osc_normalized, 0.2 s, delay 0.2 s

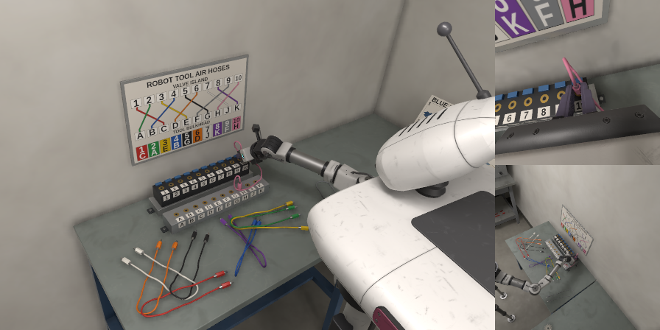R 989 -91 111, 77 11 -62, 14 -99 0, 14. Base. Camera -142 542 1025, 69 -41 -60, -47 -88 6

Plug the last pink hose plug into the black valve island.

[0.000, 0.000, -0.005, 0.000, 0.000, 0.000, 1.00, 0.000, 0.000, 0.000]
